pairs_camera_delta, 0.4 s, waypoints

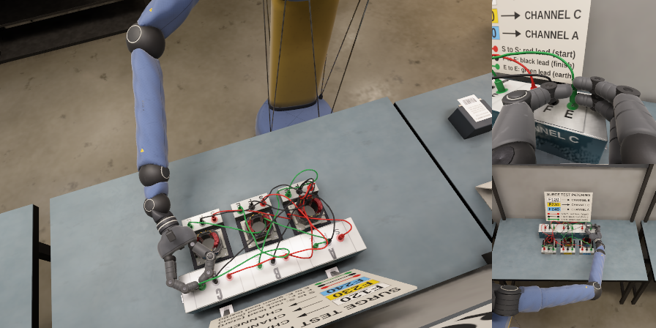R -124 328 807, 53 78 -33, -85 50 -19, 2, tips 0 -14 159, 15 8 160, -15 13 160. Base. Camera 992, -5 -46 -89

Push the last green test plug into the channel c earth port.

position x=+1 y=+5 z=+10 rotation rx=+0.9 ry=+0.2 rz=-0.2 grip=-2 thumb thumb_x=+0 thumb_y=+13 thumb_z=-8 index index_x=+0 index_y=-11 index_z=-6 middle middle_x=+0 middle_y=-11 middle_z=-5
